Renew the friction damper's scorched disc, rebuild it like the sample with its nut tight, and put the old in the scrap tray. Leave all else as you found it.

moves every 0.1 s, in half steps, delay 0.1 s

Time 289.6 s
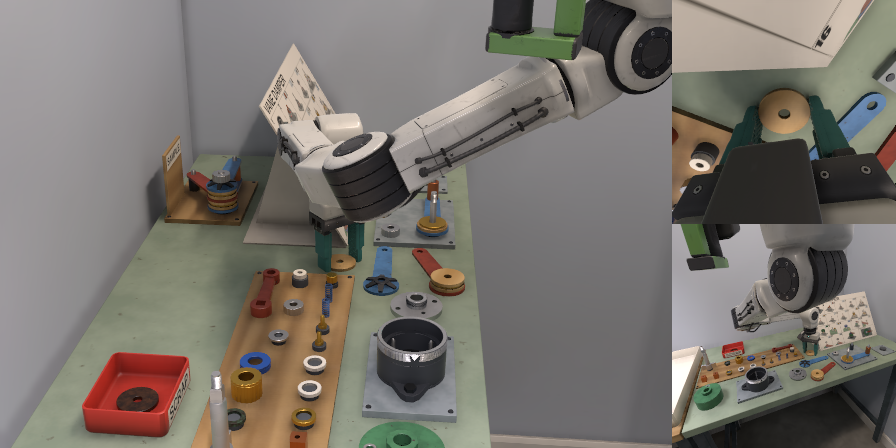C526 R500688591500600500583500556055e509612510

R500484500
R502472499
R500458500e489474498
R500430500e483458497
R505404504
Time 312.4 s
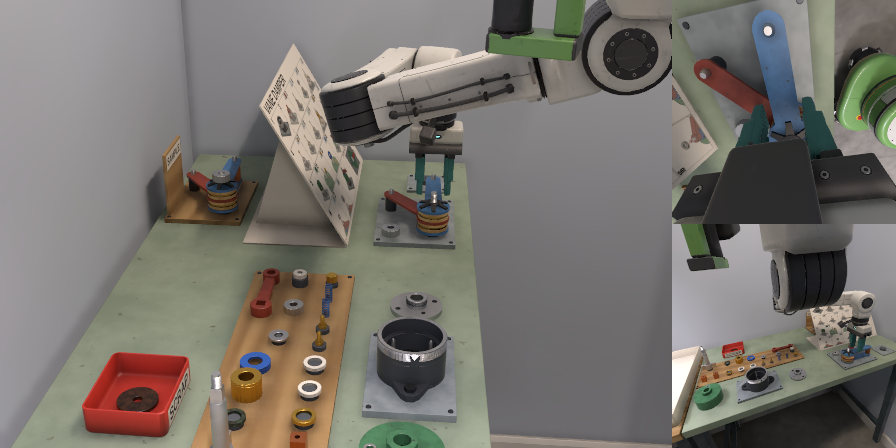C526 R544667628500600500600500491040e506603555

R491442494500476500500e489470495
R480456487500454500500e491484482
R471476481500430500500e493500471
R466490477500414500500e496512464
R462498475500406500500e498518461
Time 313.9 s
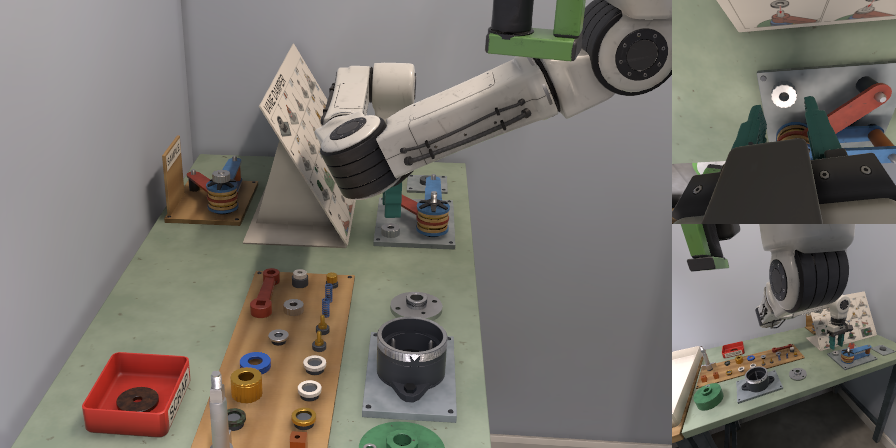C526 R524675616500600500498500600045e508616534

hold
R500500500
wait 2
R500510500
R500522500
R500532500
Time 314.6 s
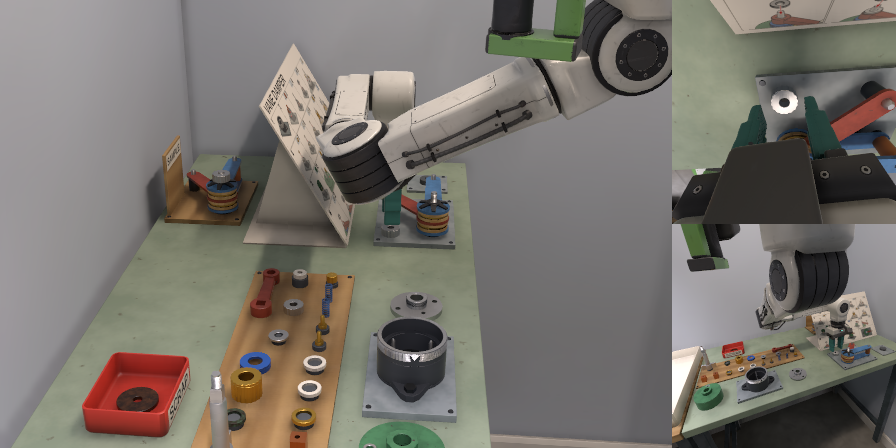C526 R524678616500600500498500600045e509618534

R500536500
R500528500
R500514500
R500504500
R500500500500500500460
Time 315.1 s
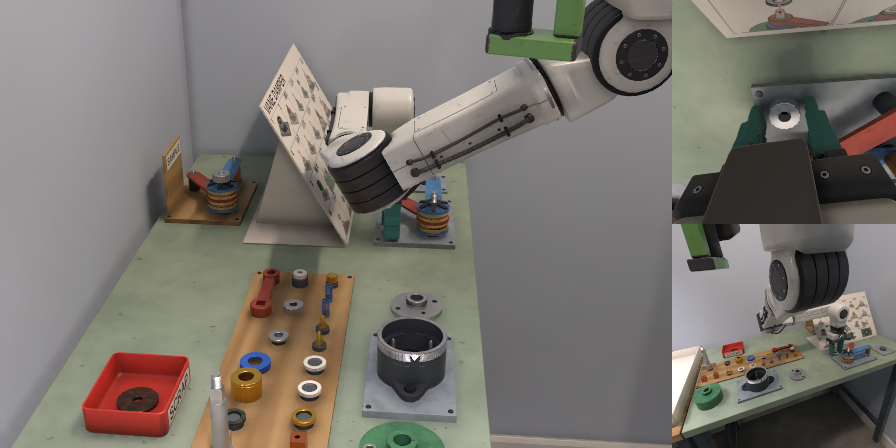C526 R523684616500600500498500600045e511621534

R500500500500500500460
R500498500500500500460
hold
hold
R502500499500500500462
hold
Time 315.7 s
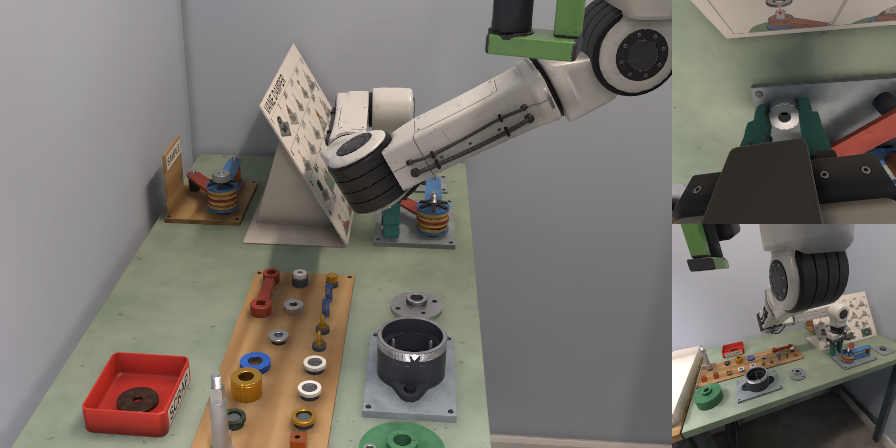C526 R523684616500600500498500600033e511621534

hold
R501498502
R501494502
R500484500
R500472500
R500458500e488476500
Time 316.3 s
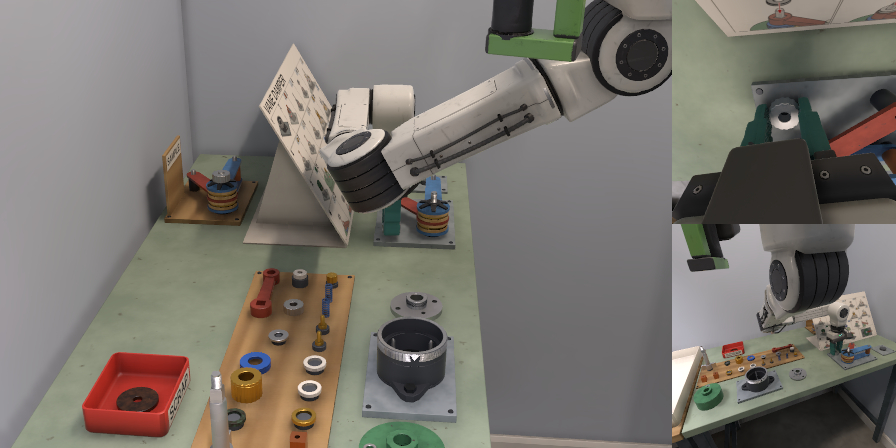C526 R523681616500600500498500600033e510620534

R502436499e483466504
R504418499500496500500e482462505
R518410502500478500500e486470512
R535412503500458500500e492480520
R557442503500436500500e504504528
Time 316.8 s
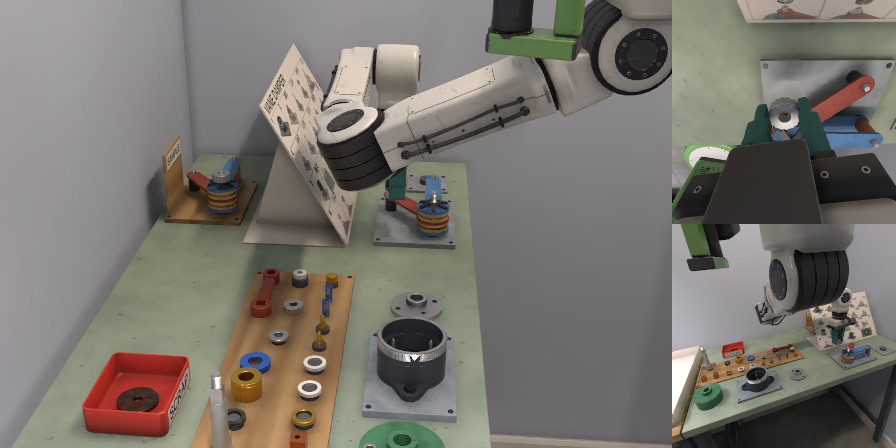C526 R527661616500600500482500598033e506612536

R570476504500420500500e514522532
R565502505499422498500e510512529
R553514504500436500500e509512521
R533522502500458500500e509518511
R520524501500480500500
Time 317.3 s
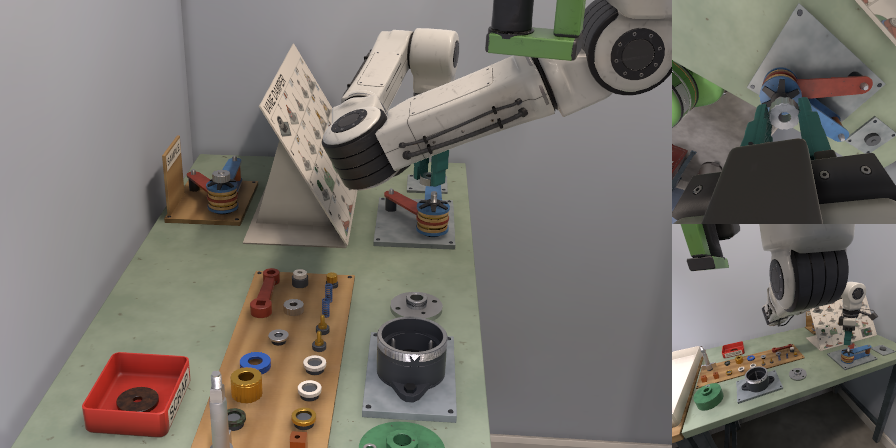C526 R542661617500600500430500572033e509616542

R507514500
R503504501500498500500
hold
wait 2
R497500499
R496500498
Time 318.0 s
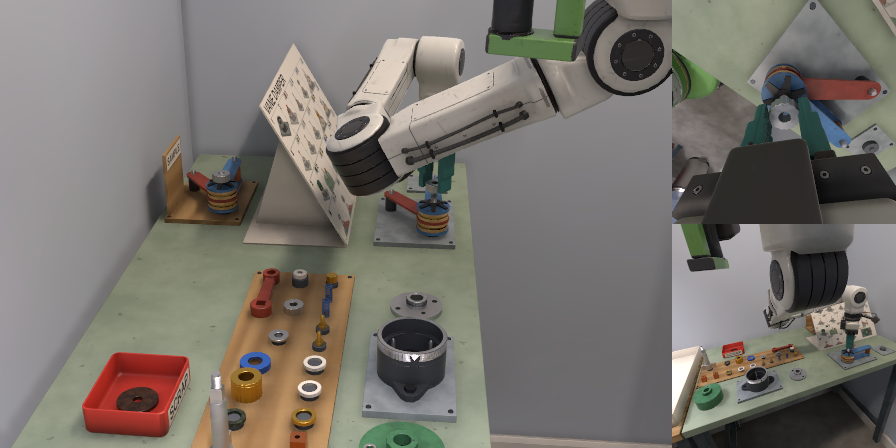C526 R543663617500600500428500569033e510618542

R498504497
R499508498
R500510500
R500510500
R500512500
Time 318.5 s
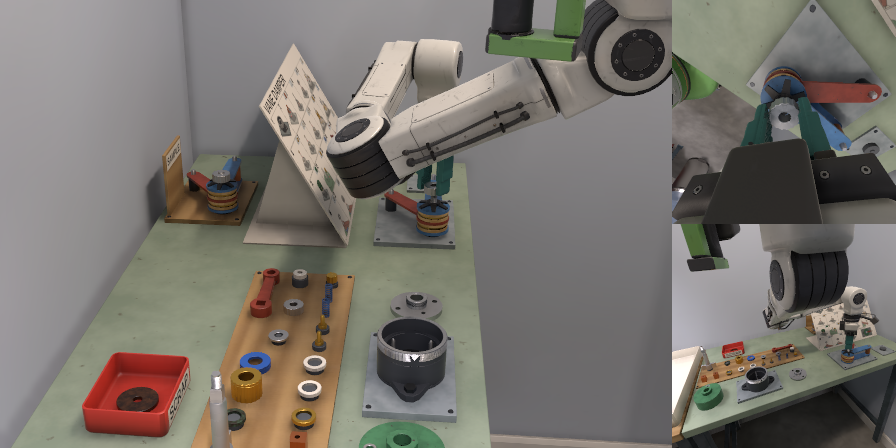C526 R542664617500600500428500569033e510618542

R500512500500500500500
hold
hold
R503502501
R503496501
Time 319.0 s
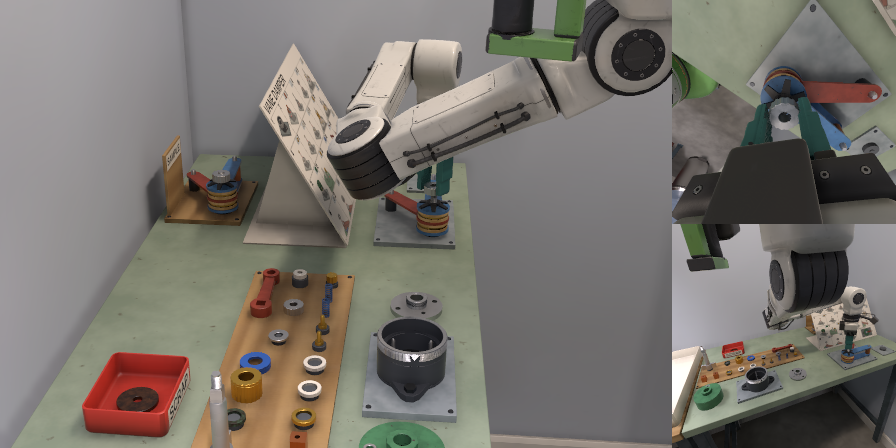C526 R542664617500600500428500569033e510618541

R503494501
hold
hold
hold
R500502500
R500504500
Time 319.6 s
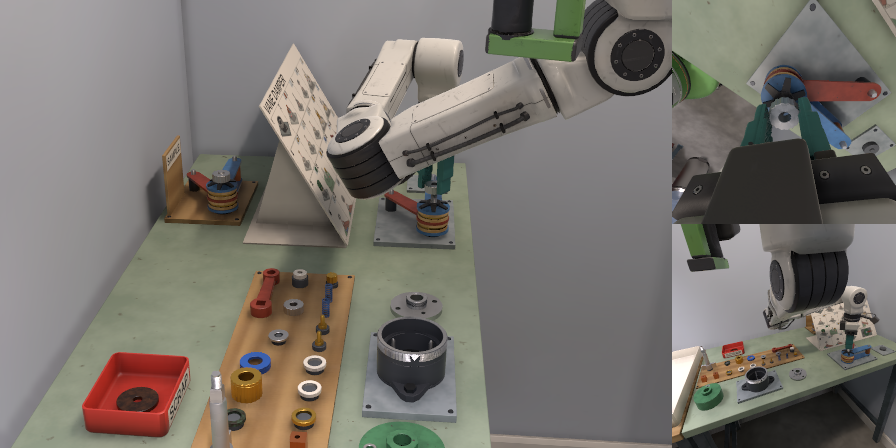C526 R543663617500600500428500569033e510618542

R500508500
R502510499
hold
R500502500
hold
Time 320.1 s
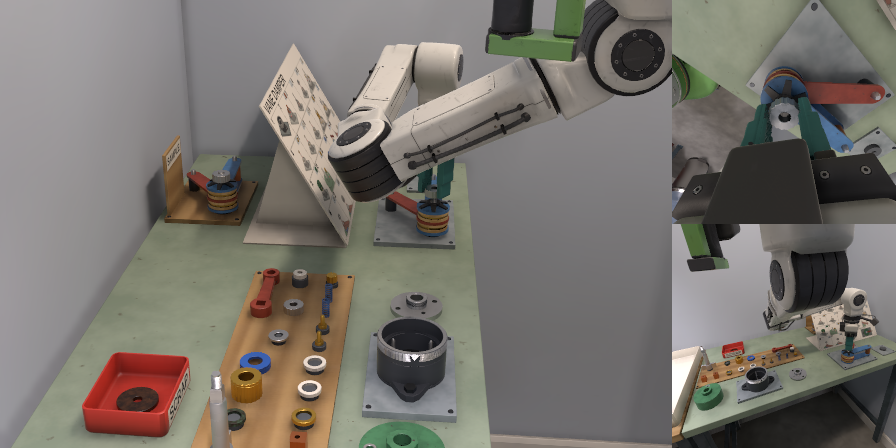C526 R543665617500600500428500569033e511619541

hold
hold
R500504500
R500510500500508500500
R500510500500546500500e490480499
R498502501500588500500e481460503
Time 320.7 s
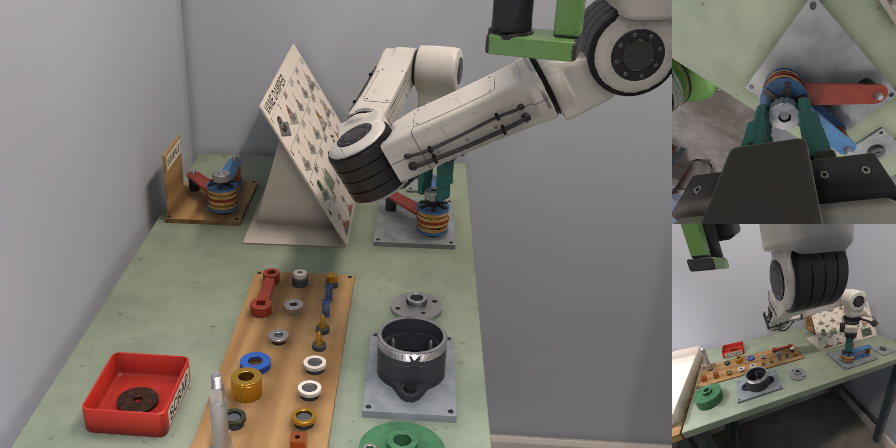C526 R543667617500600500438500578033e510618541

R498502501500610500500
R498502501500616500500e480458506
R498502501500616500500
R498502501500616500500e484458508
R498502501500616500500
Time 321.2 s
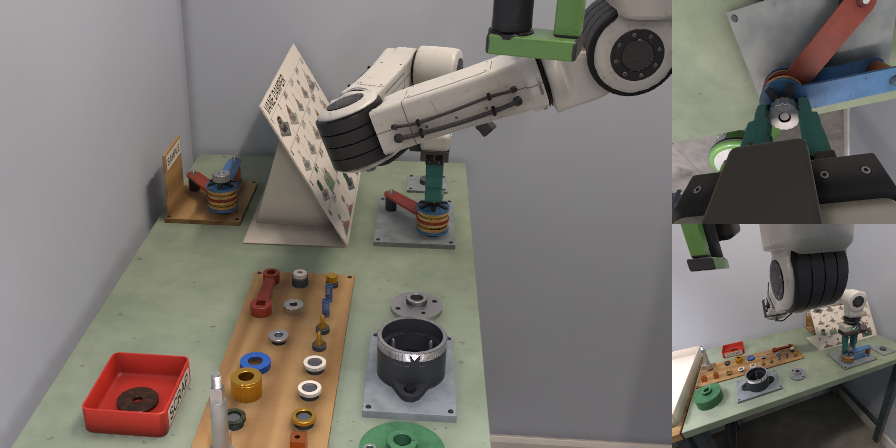C526 R543667617500600500535500594033e505607543

R500502500500616500500e488462508
R500502500500616500500
R500502500500616500500e491466508
R500502500500614500500
R500502500500614500500e492464510
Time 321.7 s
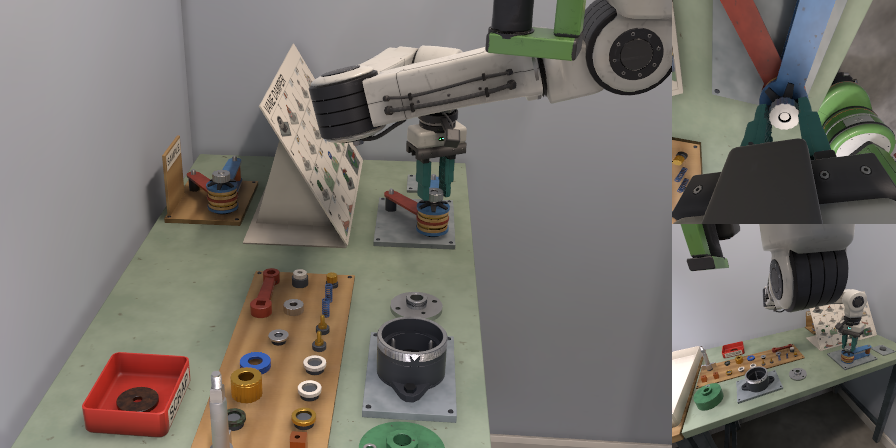C526 R543667617500600500599500516033e503598546

R500500500500616500500
R500500500500616500500
R500500500500616500500e496472508
R500500500500616500500
R499500498500616500500e497474507
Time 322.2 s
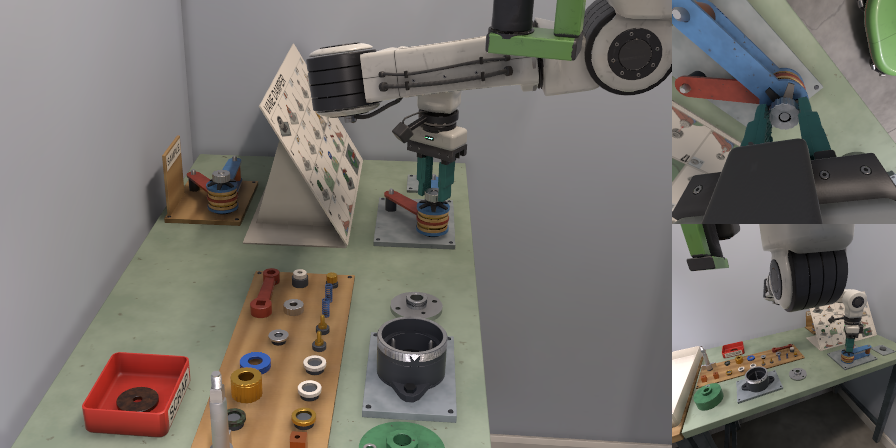C526 R543667617500600500554500416033e502590548

R499500498500616500500
R499500498500616500500e497474507
R499500498500614500500
R499500498500614500500e499474510
R499500498500616500500
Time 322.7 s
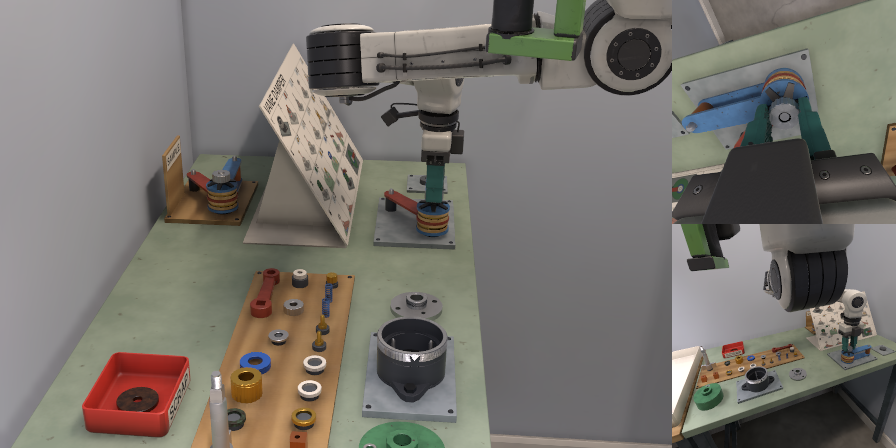C526 R543667617500600500463500407033e501584550

R499500498500616500500
R497500499500616500500e501480509
R497500499500614500500
R497500499500606500500
R497500499500568500500
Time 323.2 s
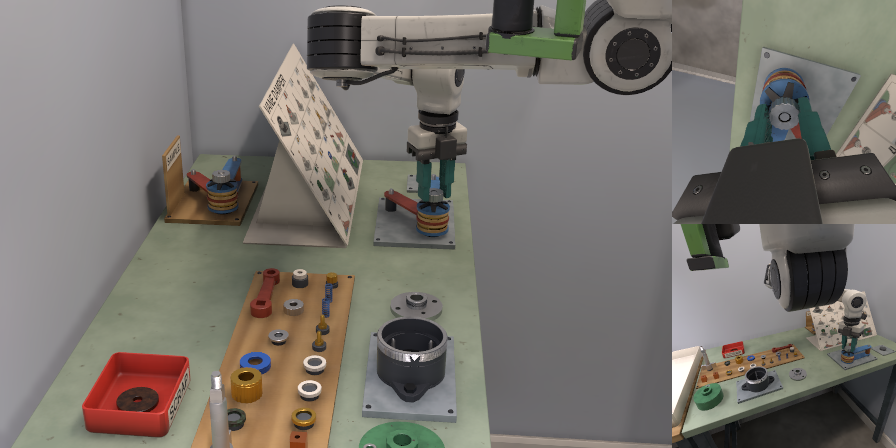C526 R543667617500600500400500490033e501580551

R500500500500526500500
hold
hold
R500500500500500500510
R500500500500500500509
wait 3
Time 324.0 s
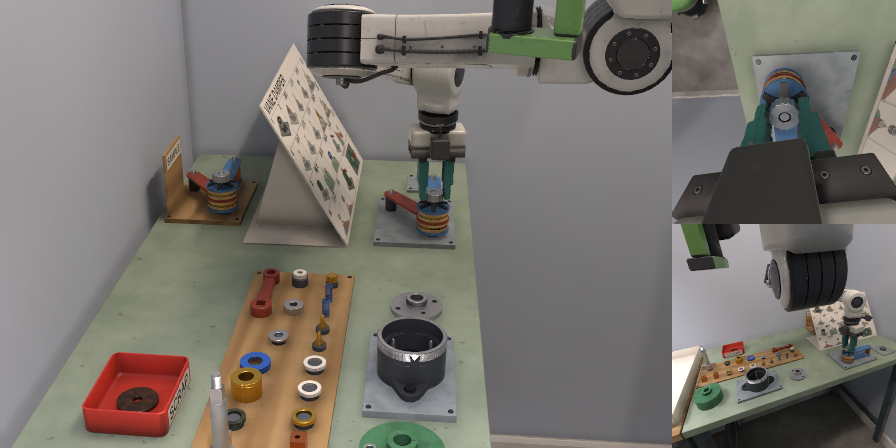C526 R543667617500600500400500495041e501579551

R500500500
R500500500500474500500e500500500
R501500502500426500500
R501500502500392500500e501514497
R500500500500380500500
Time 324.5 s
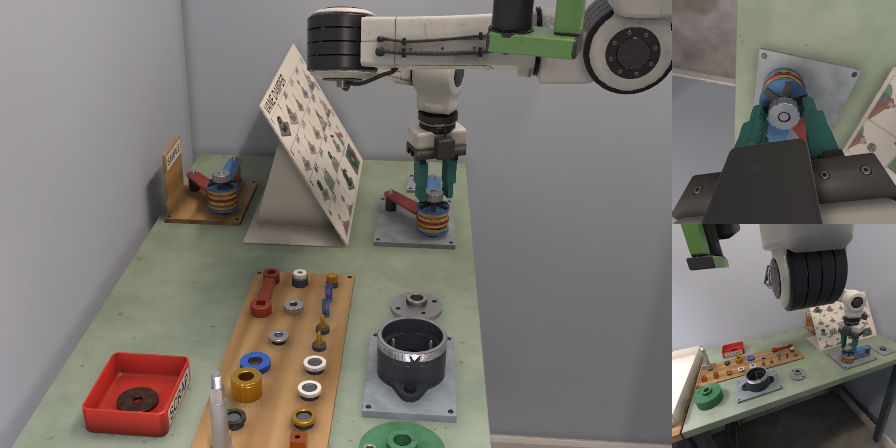C526 R543667617500600500418500442042e501581551

R499498498500378500500e500514493
R500498500500378500500
R501500502500378500500
R500500500500376500500e502520496
R500498500500376500500
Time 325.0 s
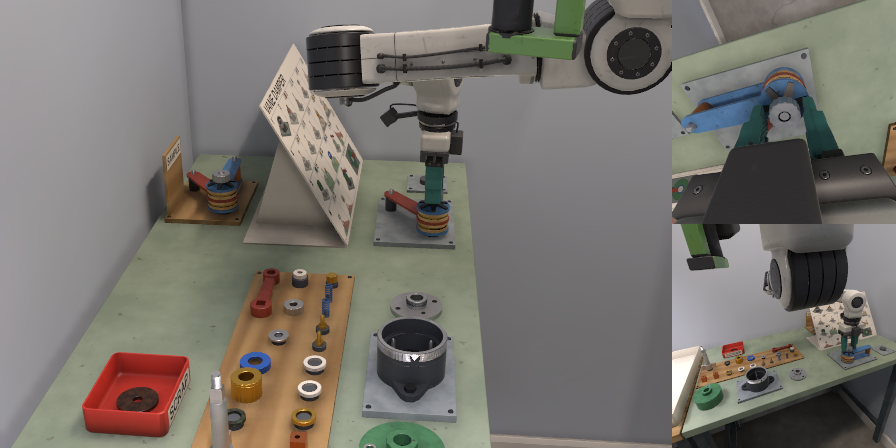C526 R543667617500600500517500401042e501586549

R500498500500378500500
R500500500500378500500e503524493
R500500500500378500500
R502500499500378500500
R502500499500378500500e506528494
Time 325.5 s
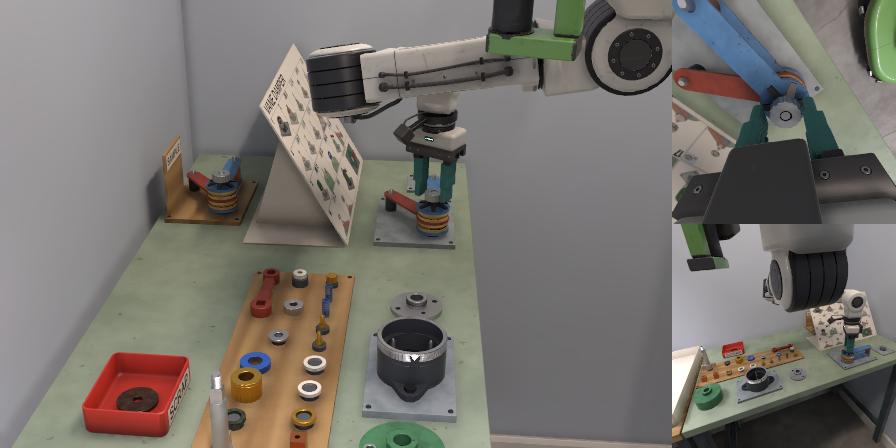C526 R543667617500600500592500462042e502594546

R500500500500378500500
R500498500500378500500e507530493
R500500500499378498500
R500498500500378500500e509534492
R500500500500378500500
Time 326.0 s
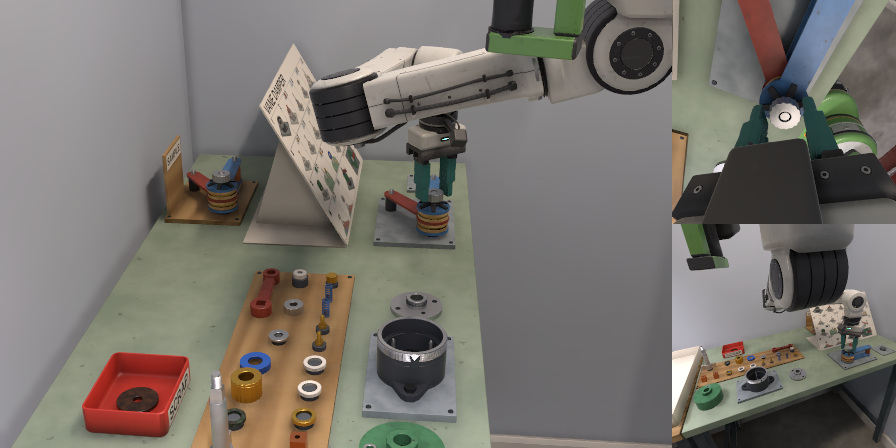C526 R543667617500600500567500574042e504602544

R500498500500378500500e512538492
R500500500500378500500
R502500499500378500500e516538495
R502500499500378500500
R500498500500378500500e518542495
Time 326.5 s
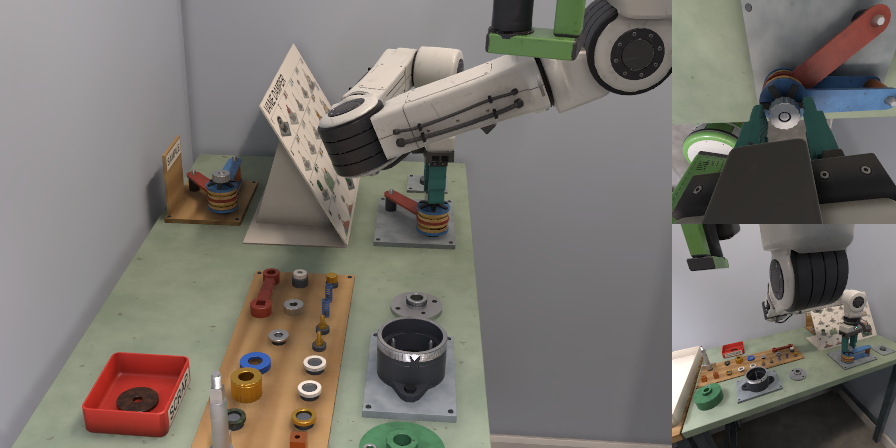C526 R543667617500600500473500596042e508613542

R500500500500404500460
R500500500500452500500
R501500502500486500500
hold
hold
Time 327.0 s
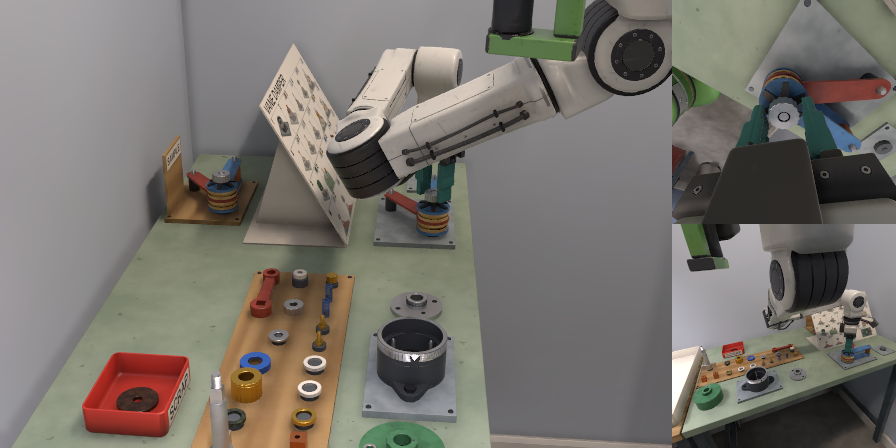C526 R543667617500600500434500575034e510618542

hold
hold
hold
R500498500501528502500
R500500500501576502500e483466504
R500500500500610500500
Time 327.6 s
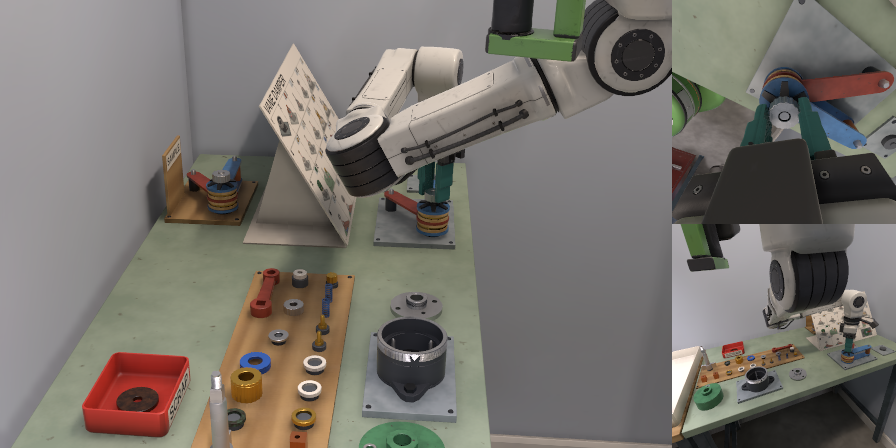C526 R543667617500600500455500589033e509615542

R498500501500620500500e480452506
R498500501500622500500
R498500501501622502500e484456508
R500500500501622502500
R500500500500622500500e487458509
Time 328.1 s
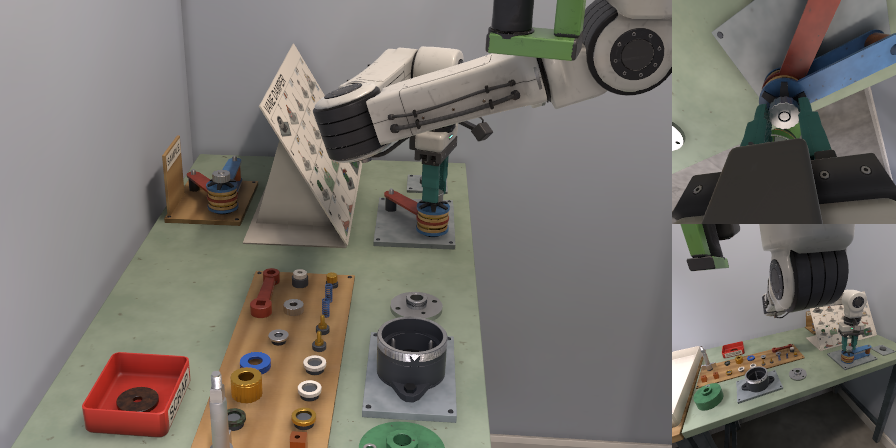C526 R543667617500600500560500580033e504604544

R500498500500622500500
R500498500500622500500
R500498500500624500500e491462508
R500498500500624500500
R500498500500622500500
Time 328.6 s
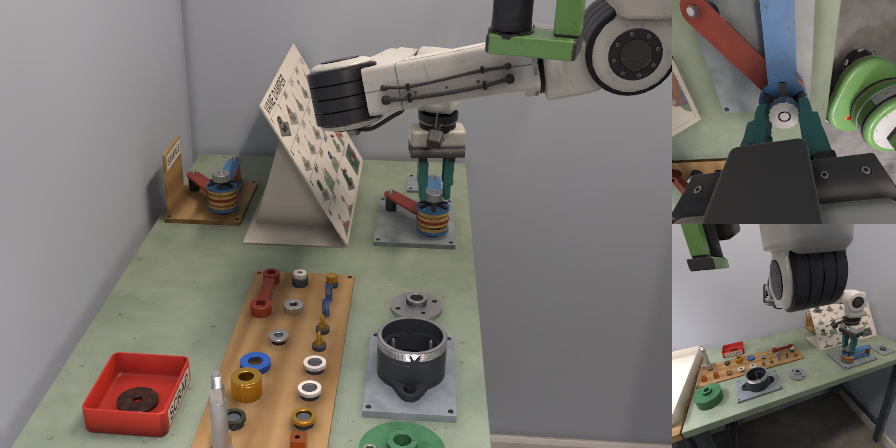C526 R543667617500600500598500481033e502594547

R500498500500622500500e496472508
R500498500500622500500
R500498500500622500500e496468508
R500498500500622500500
R500498500500622500500e497474507
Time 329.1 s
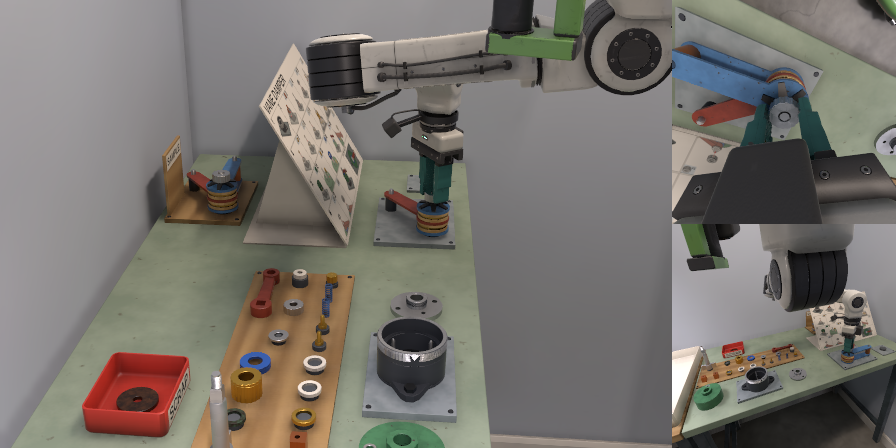C526 R543667617500600500526500403033e501587549

R500498500500624500500
R500498500500624500500e499474510
R500498500500622500500
R500498500500622500500
R500498500500622500500e500480507
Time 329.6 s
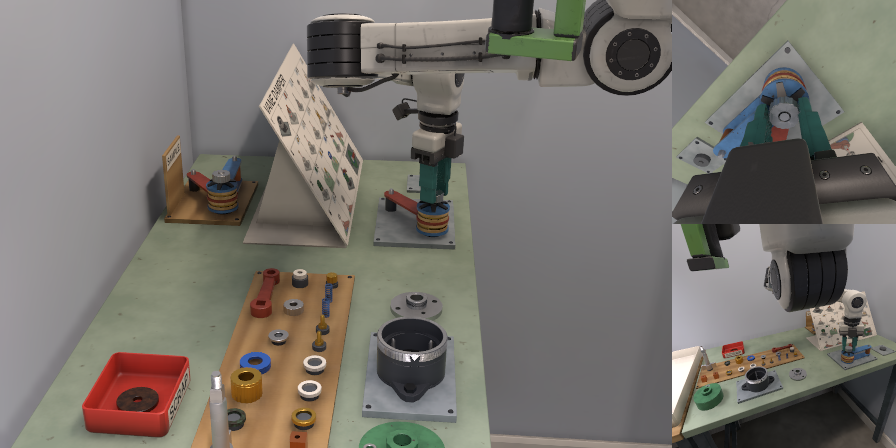C526 R543667617500600500417500444033e501582551

R500498500500622500500
R500498500500596500500
R500498500500548500500
R500498500500514500500
hold
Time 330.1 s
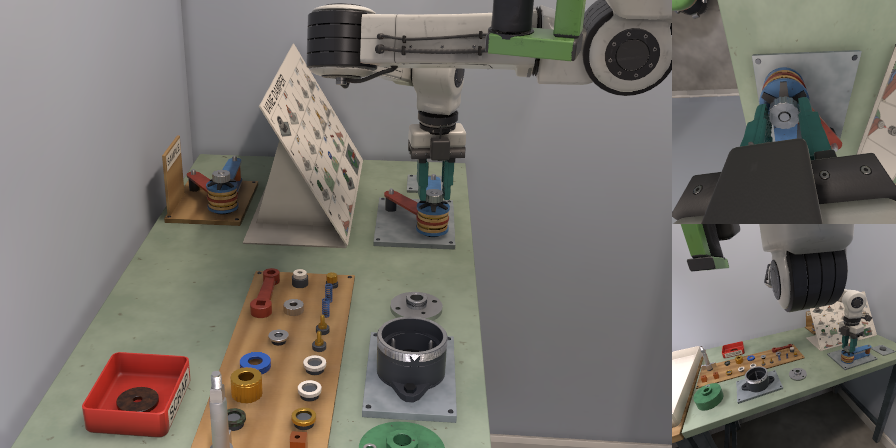C526 R543667617500600500400500496033e501579552

hold
R500498500500500500510
R500498500500500500508
hold
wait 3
R500500500500492500500e502492506
